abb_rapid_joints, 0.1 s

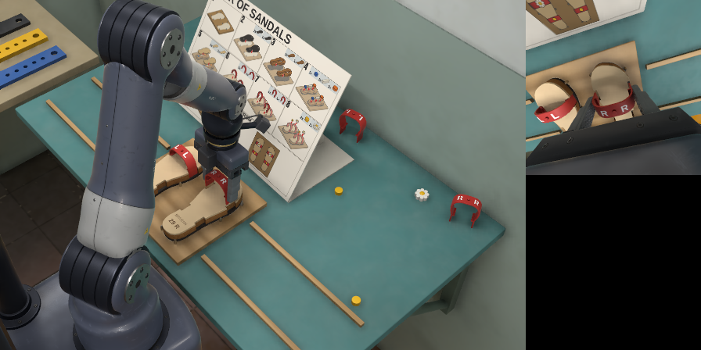R joints -22 33 105 2 47 20, 388 140 67, -9 0 -100, 1 -100 0, 67. Torso joints 481. Base. Camera -180 -645 1176, 44 50 -75, 76 -65 0
MoveAbsJ [-22.0,32.6,105.3,2.3,46.8,20.0], vmax, fine, tool0;
g_MoveTo 66.8;
Set_torso [481.2];
Set_base [0.0,0.0,0.0];

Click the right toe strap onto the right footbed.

MoveAbsJ [-21.7,32.9,105.2,2.9,46.9,19.8], vmax, fine, tool0;
g_MoveTo 57.8;
Set_base [-0.1,-0.1,0.0];
